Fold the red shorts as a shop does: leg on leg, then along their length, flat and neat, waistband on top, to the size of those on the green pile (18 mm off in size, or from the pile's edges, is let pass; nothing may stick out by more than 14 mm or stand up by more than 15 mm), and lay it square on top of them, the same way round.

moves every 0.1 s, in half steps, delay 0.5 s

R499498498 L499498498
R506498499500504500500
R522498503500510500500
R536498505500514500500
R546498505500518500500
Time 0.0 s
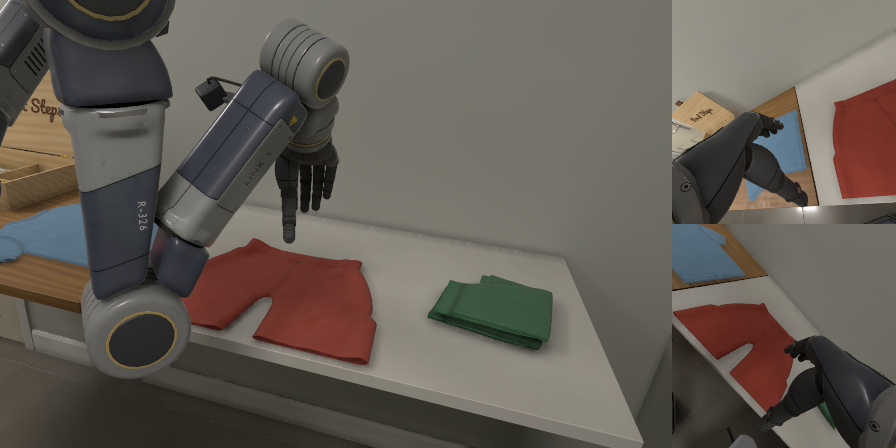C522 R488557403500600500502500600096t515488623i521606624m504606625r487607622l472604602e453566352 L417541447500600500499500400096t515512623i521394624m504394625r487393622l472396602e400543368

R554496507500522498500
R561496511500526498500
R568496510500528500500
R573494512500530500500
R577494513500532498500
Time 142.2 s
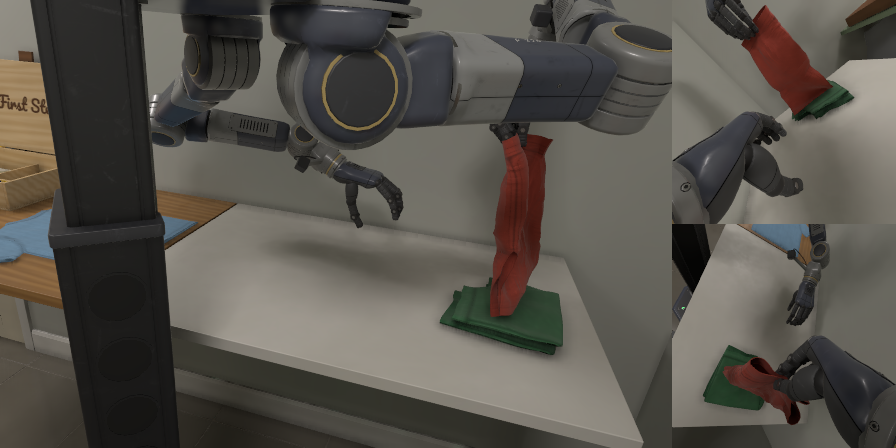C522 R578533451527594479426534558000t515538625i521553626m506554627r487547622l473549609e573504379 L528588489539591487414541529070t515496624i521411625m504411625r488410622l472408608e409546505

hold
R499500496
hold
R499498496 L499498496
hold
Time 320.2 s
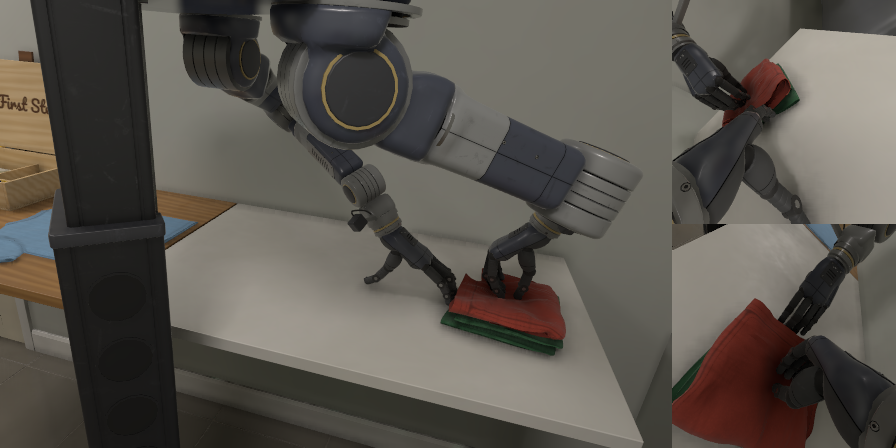C522 R589605445516599494409517538014t515532624i521561625m504561625r488561622l472564609e570533377 L542615453502600499408502539096t515536606i521370607m504370608r487369605l469375583e473536522

R524508494
R515520497
R505524497
R499520498
R499512498i500500499
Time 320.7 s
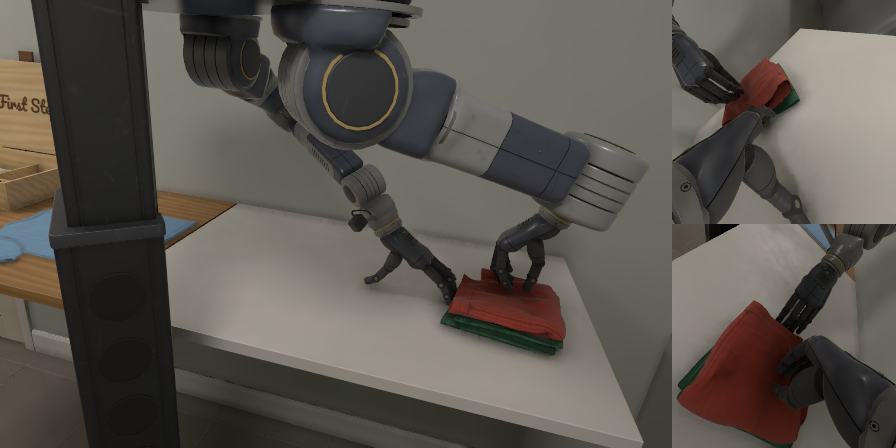C522 R593600444516599493409517538015t515532624i521562626m505562626r488562622l472564609e570531377 L542615453502600499408502539096t515536606i521370607m504370608r487369605l469375583e473536522

hold
R499496498
R499486498m501500500
R503476497e508482502
R509472496
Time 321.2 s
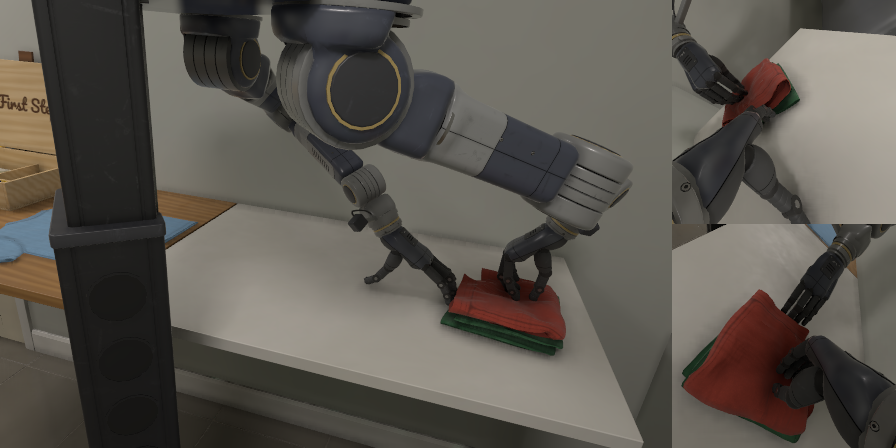C522 R596605443516599493409517538014t515532624i521561626m504562626r488561622l472564609e569532381 L542615453502600499408502539096t515536606i521370607m504370608r487369605l469375583e473536522

R520478495
R525492492m499500500
R522508493
R514520495
R503524497
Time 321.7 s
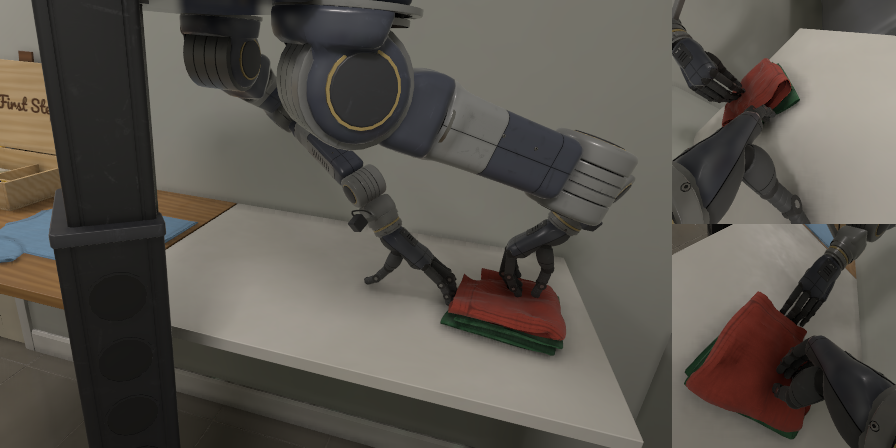C522 R597602443516598493409517538014t515532624i521562625m505562626r488561622l472564609e570531381 L543615453502600499408502539096t515536606i521370607m504370608r487369605l469375583e473536522

R499520496
R499512498
hold
R497492497i500500501
R497482497m501500500
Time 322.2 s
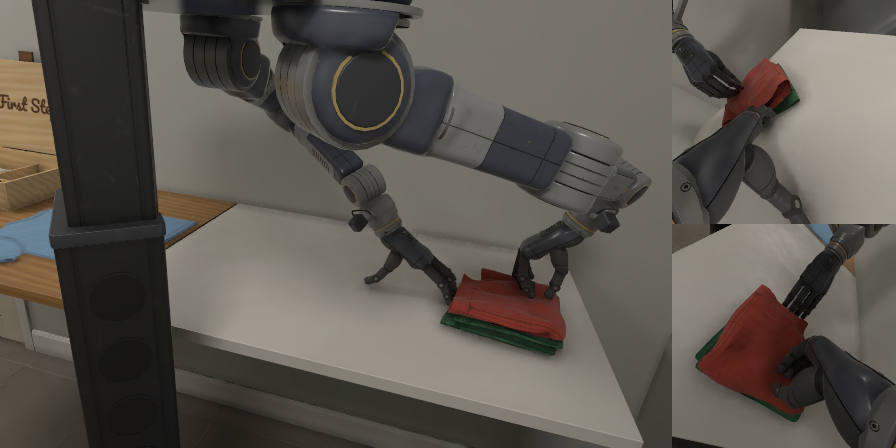C522 R602603442516599493409517538014t515532624i521562625m504562626r488561622l472564609e568529386 L543615453502600499408502539096t515536606i521370607m504370608r487369605l469375583e473536522

R495472495
R494462492
R487458487
R480458479
R473464469m499500500e517486438
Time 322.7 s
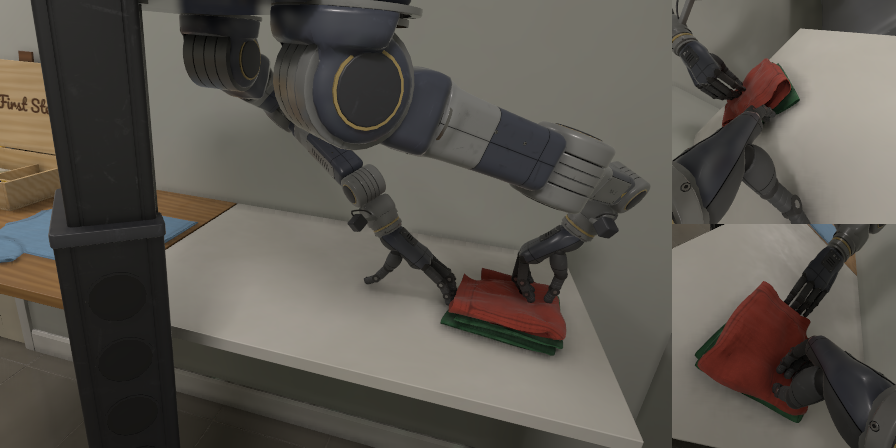C522 R602604442516598493409517538014t515532624i521561625m504561625r488561622l472564609e567530388 L542615453502600499408502539096t515536606i521370607m504370608r487369605l469375583e473536522

R466470461e514490433
R463478456
R460486460
R465492467
R471496476
